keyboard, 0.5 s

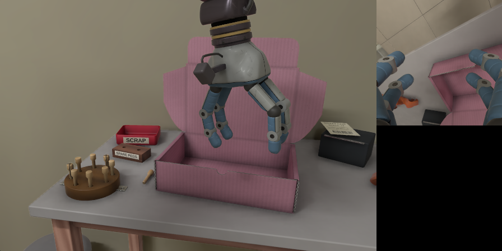R 96 167 445, 21 98 -2, -76 17 63, 85, tips 18 -54 147, 18 47 147, -18 47 147, -18 -47 147. Camera 1130, 0 31 95, 100 -1 0

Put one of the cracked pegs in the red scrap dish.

> a84 w46 i4 e14 l6 x35 thumb 0 14 -9 index 0 -17 -15 middle 0 -17 -15 ring 0 17 -15
